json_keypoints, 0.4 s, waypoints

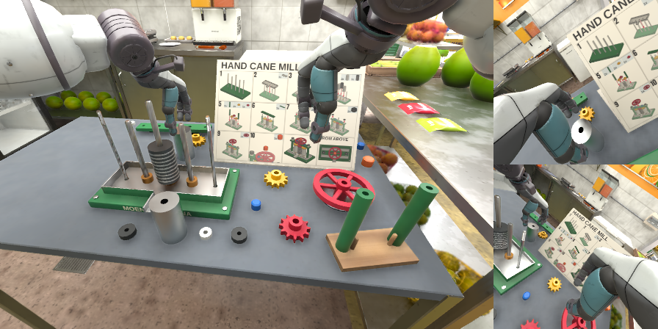R 668 -60 214, 0 0 -100, 97 26 0, 18, tips 22 31 153, 23 85 155, 8 54 93. L 839 288 123, 1 0 -100, -100 -4 -1, 71, tips 21 -12 153, 34 -104 155, 9 -104 155. Base. Head 7 36. Camera 278 11 398, 80 11 -59, 13 -99 0
{"right": {"points": [668.7, -60.0, 334.3, 649.8, -65.4, 214.4, 686.7, -55.5, 214.3], "thumb": [21.7, 31.1, 153.1], "index": [22.8, 85.1, 154.8], "middle": [8.1, 54.2, 92.7]}, "left": {"points": [837.9, 287.7, 243.3, 793.9, 286.2, 122.7, 884.9, 290.0, 123.9], "thumb": [20.8, -12.4, 152.9], "index": [33.9, -103.8, 154.5], "middle": [9.1, -104.0, 154.8]}, "base": [0.0, 0.0, 0.000], "head": [0.131, 0.628]}

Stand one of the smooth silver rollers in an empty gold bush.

{"right": {"points": [668.8, -60.0, 334.3, 649.5, -65.5, 214.4, 687.1, -55.4, 214.2], "thumb": [21.8, 30.9, 153.1], "index": [22.7, 84.9, 154.7], "middle": [8.5, 54.4, 92.2]}, "left": {"points": [837.7, 286.7, 236.7, 794.6, 285.2, 116.1, 884.0, 289.0, 117.3], "thumb": [21.8, -14.4, 152.9], "index": [33.9, -102.8, 154.5], "middle": [9.1, -103.0, 154.8]}, "base": [0.1, 0.1, 0.000], "head": [0.134, 0.628]}
